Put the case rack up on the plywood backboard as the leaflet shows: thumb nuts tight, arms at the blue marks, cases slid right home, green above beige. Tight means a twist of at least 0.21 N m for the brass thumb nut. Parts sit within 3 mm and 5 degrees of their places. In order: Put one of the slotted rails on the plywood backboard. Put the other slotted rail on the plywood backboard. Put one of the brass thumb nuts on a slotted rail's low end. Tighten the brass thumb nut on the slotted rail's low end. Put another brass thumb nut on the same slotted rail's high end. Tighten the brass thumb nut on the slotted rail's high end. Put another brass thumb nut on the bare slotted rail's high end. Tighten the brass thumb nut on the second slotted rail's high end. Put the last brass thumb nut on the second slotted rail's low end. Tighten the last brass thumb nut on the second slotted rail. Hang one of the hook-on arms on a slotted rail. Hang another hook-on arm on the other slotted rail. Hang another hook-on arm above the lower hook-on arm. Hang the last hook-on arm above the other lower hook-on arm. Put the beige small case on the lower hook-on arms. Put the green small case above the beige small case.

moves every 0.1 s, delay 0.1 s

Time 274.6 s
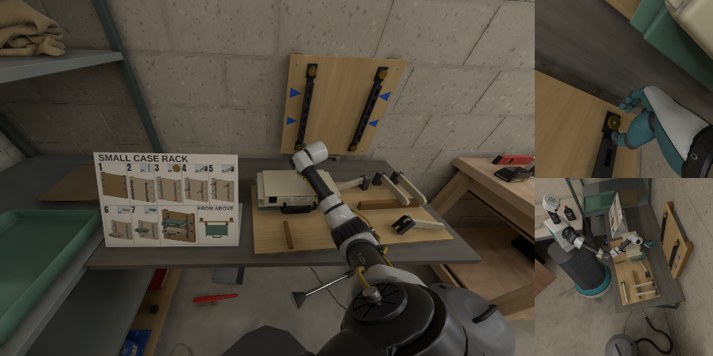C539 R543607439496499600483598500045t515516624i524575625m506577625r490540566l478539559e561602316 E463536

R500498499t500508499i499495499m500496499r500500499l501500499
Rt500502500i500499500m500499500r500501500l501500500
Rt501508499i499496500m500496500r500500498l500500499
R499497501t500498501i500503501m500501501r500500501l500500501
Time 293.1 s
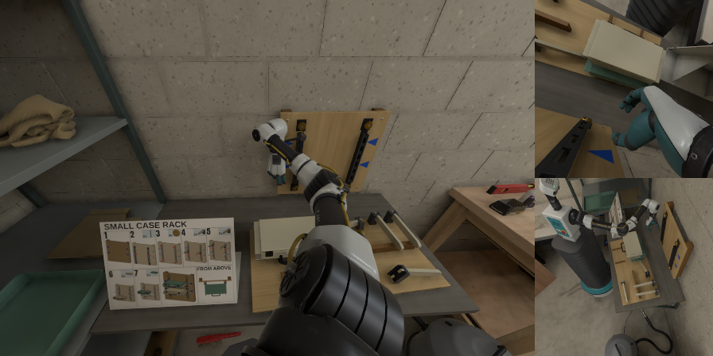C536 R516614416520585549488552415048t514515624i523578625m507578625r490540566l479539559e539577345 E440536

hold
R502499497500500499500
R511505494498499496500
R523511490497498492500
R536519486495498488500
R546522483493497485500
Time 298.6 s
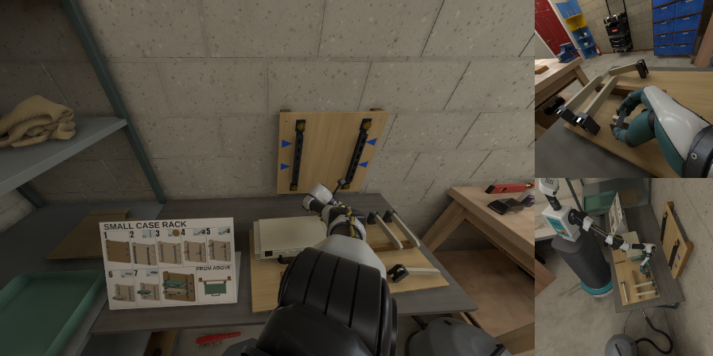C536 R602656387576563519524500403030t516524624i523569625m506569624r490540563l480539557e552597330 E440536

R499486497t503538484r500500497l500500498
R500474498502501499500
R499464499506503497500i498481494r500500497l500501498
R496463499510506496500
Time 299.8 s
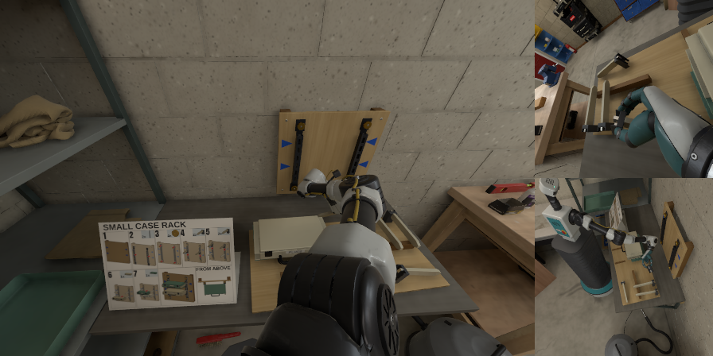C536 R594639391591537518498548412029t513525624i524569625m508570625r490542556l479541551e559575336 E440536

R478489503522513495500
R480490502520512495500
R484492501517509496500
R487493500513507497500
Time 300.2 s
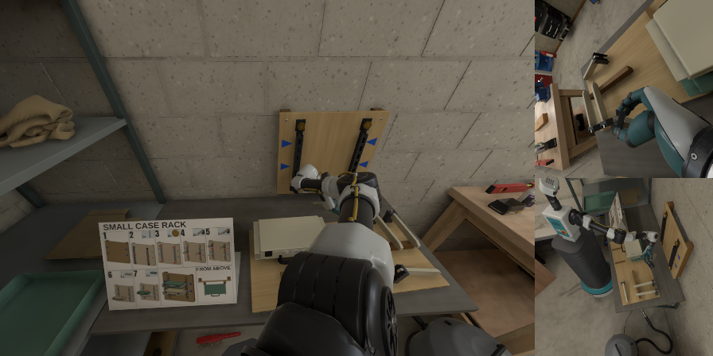C536 R586635393596525510488572432030t514525624i524569625m507570625r490542556l479541551e557573338 E440536

R492494499508504498500
hold
hold
hold
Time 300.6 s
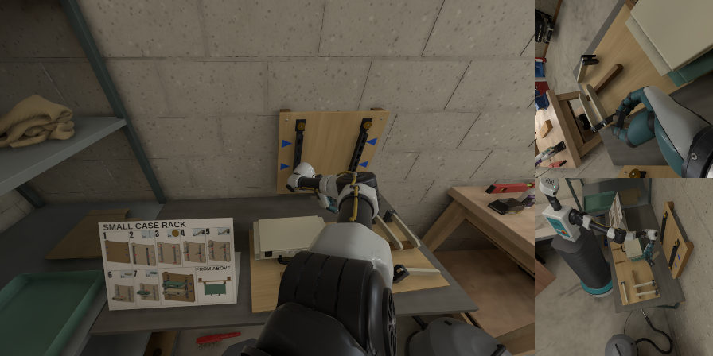C536 R582634394598520506487581443030t514525624i524569625m507570625r490542556l479541551e557573338 E440536

hold
Rt508537484i497480494
R500496496
hold
hold
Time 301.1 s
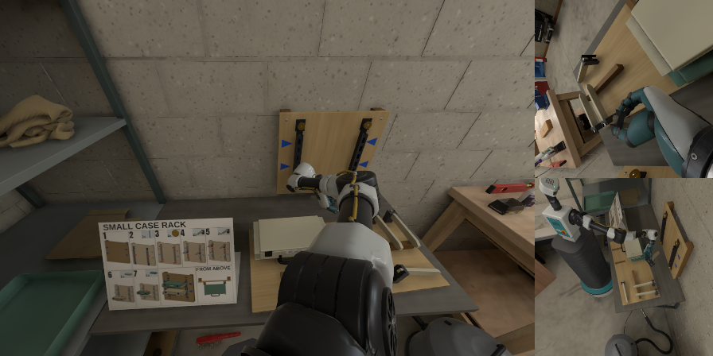C536 R582634394598520506487581442030t516525624i524569625m507570625r490542556l479541551e557572338 E440536

R499497496
hold
hold
B499501497
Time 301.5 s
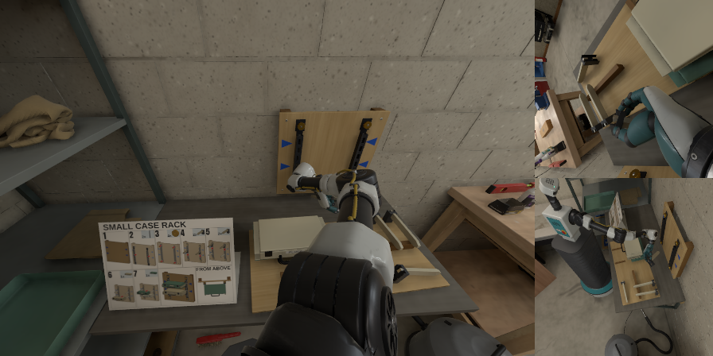C536 R582634394598520507487581442030t516525624i524570625m507570625r490542556l479541551e557571338 E440536

B496505484
B491512466
B487518451
B485521445
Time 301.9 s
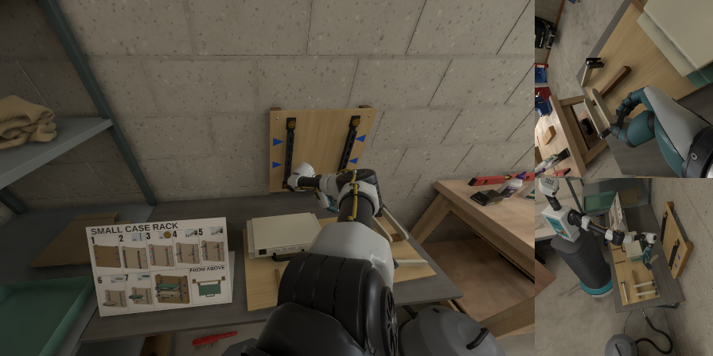C537 R582635393598520506487580442030t516525624i524570625m507570625r490542556l479541551e555571338 E440536

B486519448
R500495495 B489514460
B495507479
hold
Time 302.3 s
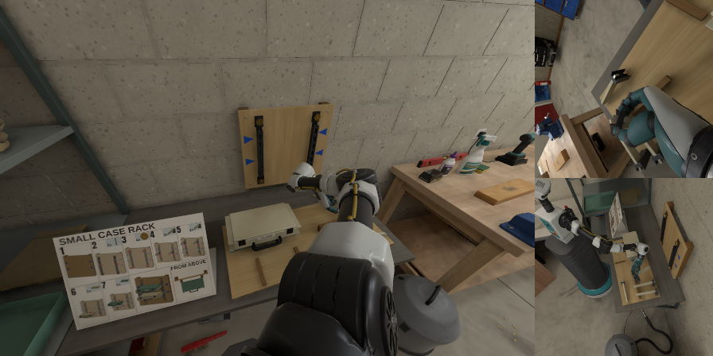C536 R582633395598520507487581443030t516525624i524570625m507570625r490542556l479541551e555571342 E440536

hold
hold
hold
hold
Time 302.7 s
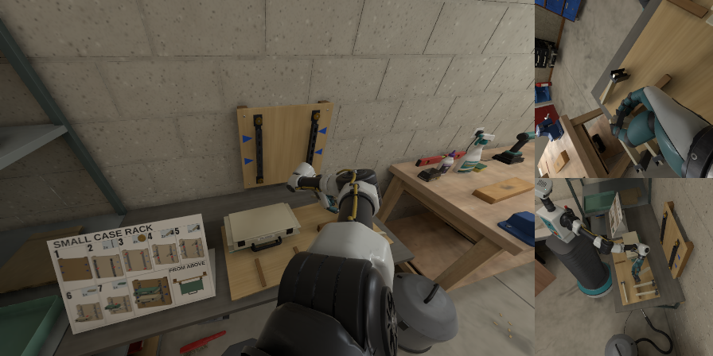C536 R582634393598520506487581442030t516525624i524570625m507570625r490542556l479541551e557571337 E440536

hold
R500496496
hold
hold
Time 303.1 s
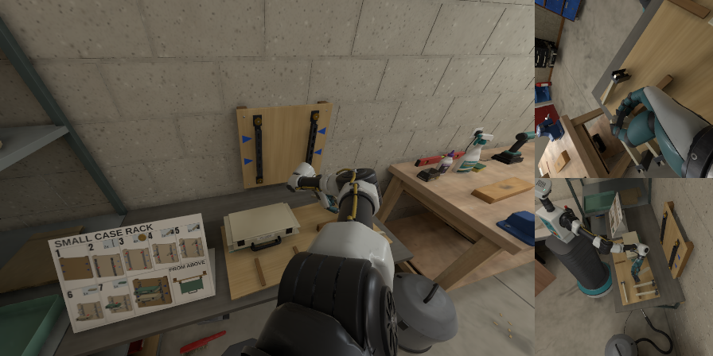C536 R582634394598520507487581442030t516525624i524570625m507570625r490542556l479541551e557571339 E440536

hold
R494494498505504501500
R488491499510508501500
R483488502515512502500
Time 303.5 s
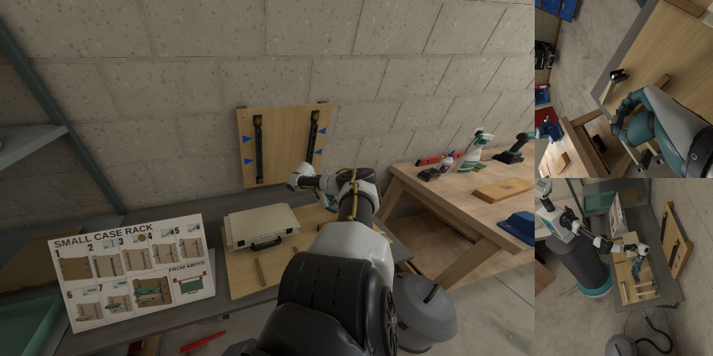C536 R581634394598521504485583446030t516525624i524570625m507570625r490542556l479541551e557571338 E440536

R479489504518515502500
R477488507520518503500
R476490507521519503500
R477489509522519503500t505536485i497479493
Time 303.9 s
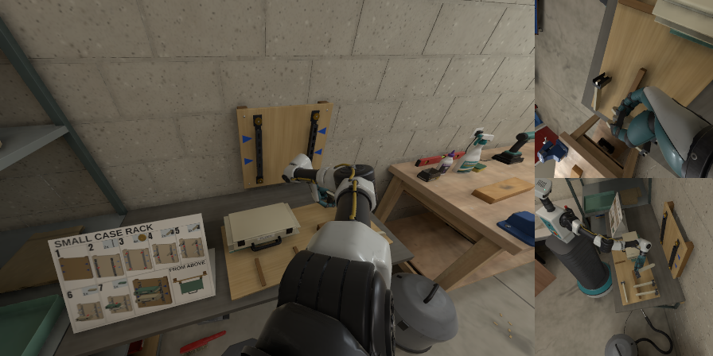C536 R573630397596525488473592472030t516525624i524570625m507570625r490542556l479541551e555569340 E440536

R477489508522520503500
R476488509521520503500
R476489509521521503500
R476490509520521503500
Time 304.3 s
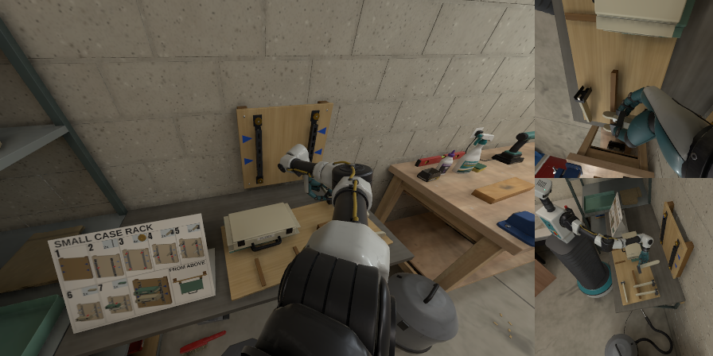C536 R563627401589535471466594509030t516525624i523570625m507570625r490542556l479541551e553569341 E440536

R477488510520521502500
R476489509520521502500
R477489510520521502500
R476489510520522503500
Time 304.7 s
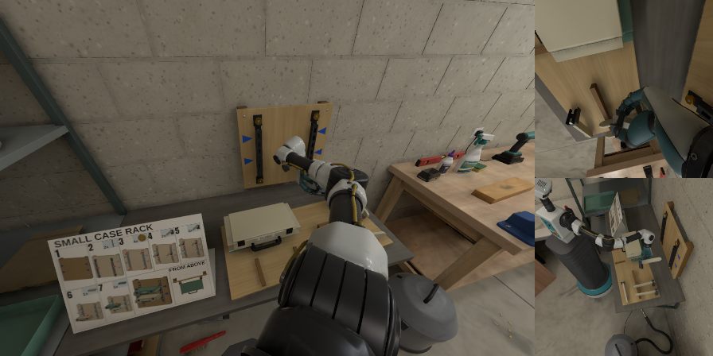C536 R553625405577548457471585543030t516525624i523570625m507570625r490542556l479541551e550572342 E440536

R477490510519522504500
R477489510519522503500
R477489510519522503500
R476489510518523503500
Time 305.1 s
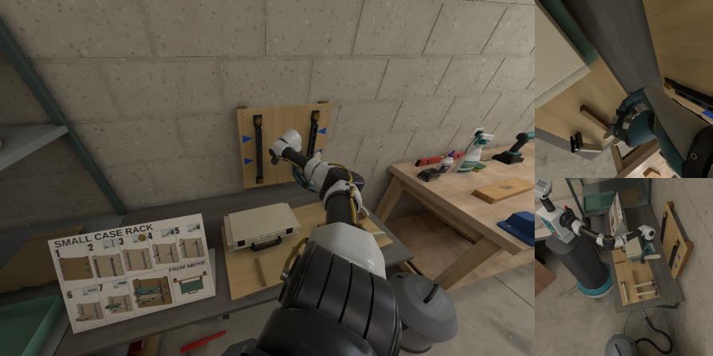C536 R543622411559563450485569571030t516525624i523570625m507570625r490542556l479541551e547573342 E440536

R477489510518522504500
R476490510518523504500
R477489510518523504500
R477490510518523505500
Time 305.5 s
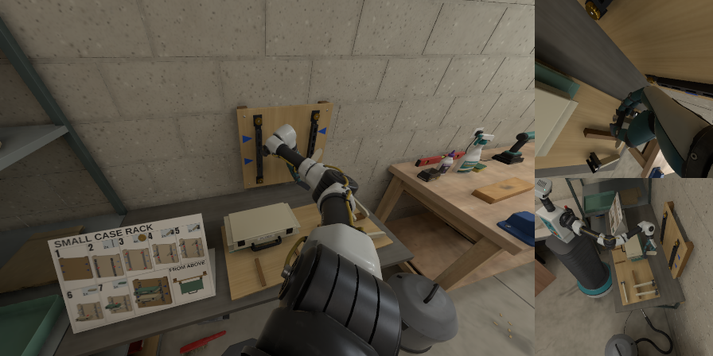C536 R533619416539579452508549587030t517525624i523570625m507570625r490542556l479541551e544576343 E440536

R477489510518523504500
R477489509518522504500
R477490508517522505500
R478490509518522506500
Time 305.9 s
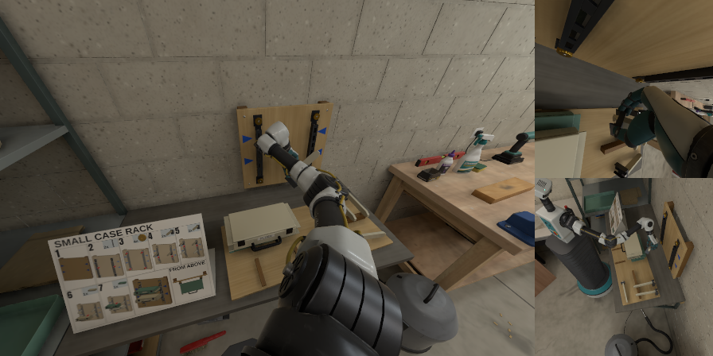C536 R522616421520591464533528590029t517525624i523570625m507569625r490542556l479541551e539580344 E440536

R477490508518523506500t502536485
R477490508518522506500
R478490507518522506500
R478491507518522507500
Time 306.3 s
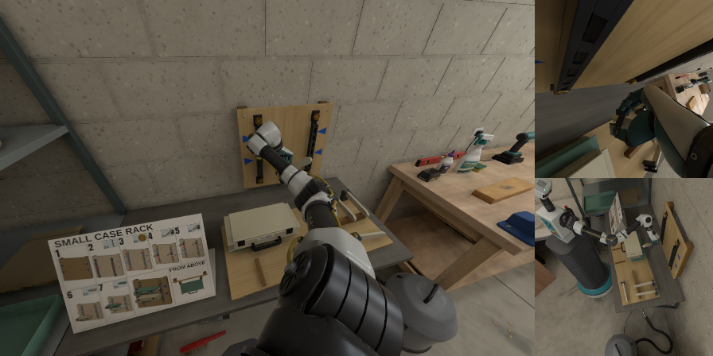C536 R513613427503599484559511580029t517525624i523570625m507569625r490542556l479541551e533585344 E440536

R478491506518521508500
R478491506519521508500
R478491505519520508500
R478492505519521508500
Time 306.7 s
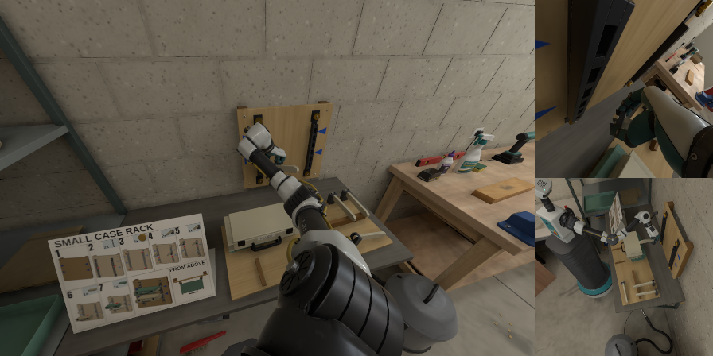C536 R503610431492599511580500560029t517525624i523570625m507569625r490542556l479541551e525589343 E440536

R479492505518520509500
R480492504517519509500
R482492503516516508500
R486494501512513506500
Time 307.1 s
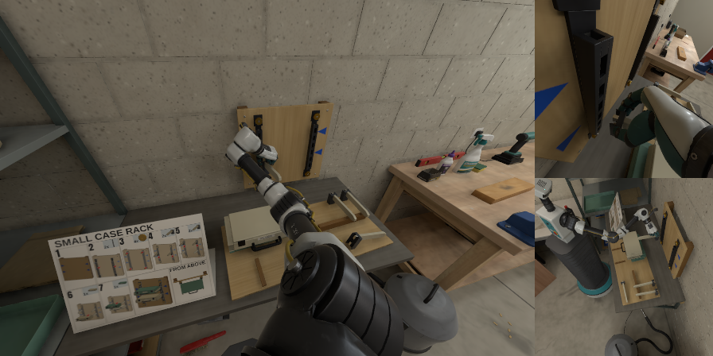C536 R495607435486591538593499536029t517525624i523569625m507569625r490542556l479541551e516594341 E440536

R491495500509509504500
R496496500505505502500
Rt502536485m498480490
R500497498
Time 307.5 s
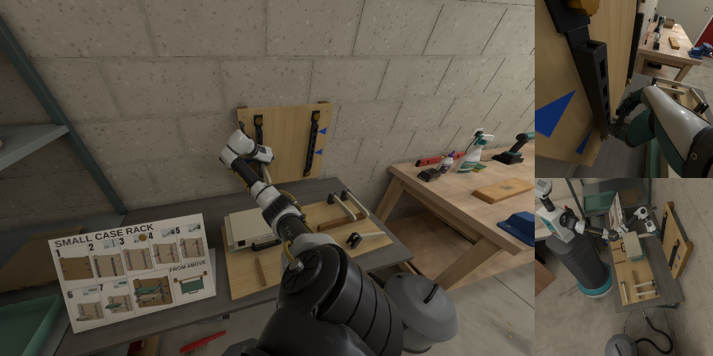C536 R491606436487586550597500526029t516525624i523569625m507569625r490542556l479541551e510596340 E440536

R500498498500500500500
hold
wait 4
R502498498
Rt502537486i499480494
